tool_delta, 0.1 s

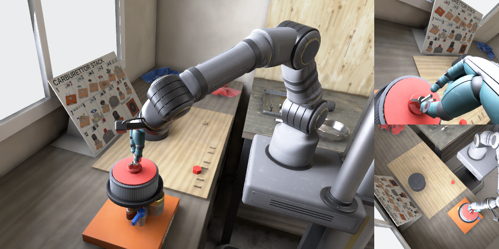R -86 376 510, -13 99 -5, -37 0 93, 10, tips 12 23 105, 13 56 106, 5 36 62. Base. Camera 1430, 4 49 87, 100 -9 0

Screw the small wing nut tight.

R501500500501500492501t500500500i500500500m500500501 B500500500
